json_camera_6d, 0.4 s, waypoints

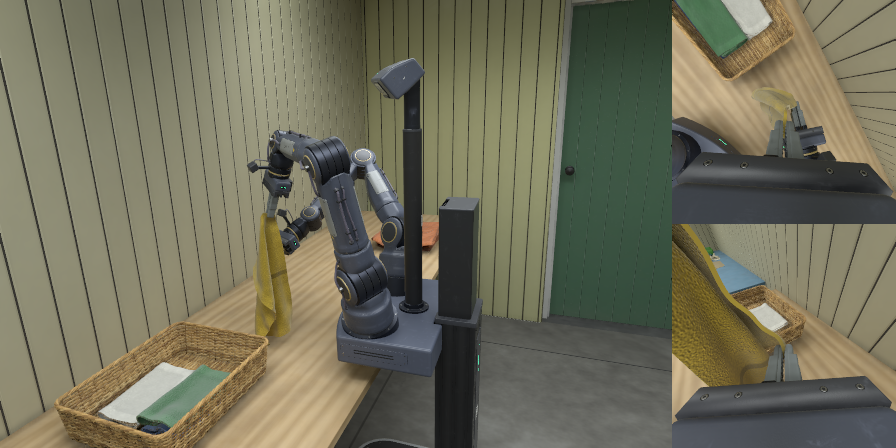R -242 117 1589, -70 61 -38, -59 -20 78, 2. L -201 -35 1482, -24 89 37, -42 -45 79, 3. Base. Camera 1612, -5 -96 -28
{"right": {"position": [-0.242, 0.117, 1.589], "rotation": [-0.399, -0.772, -0.495, -0.592, -0.195, 0.782], "gripper": 0.002}, "left": {"position": [-0.201, -0.035, 1.482], "rotation": [-0.873, -0.034, -0.486, -0.422, -0.445, 0.790], "gripper": 0.003}, "base": [0.000, 0.000, 0.000]}

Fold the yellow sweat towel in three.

{"right": {"position": [-0.237, 0.092, 1.607], "rotation": [-0.430, -0.719, -0.546, -0.636, -0.189, 0.748], "gripper": 0.000}, "left": {"position": [-0.207, -0.041, 1.479], "rotation": [-0.949, -0.086, -0.302, -0.230, -0.464, 0.855], "gripper": 0.003}, "base": [0.000, 0.000, 0.000]}
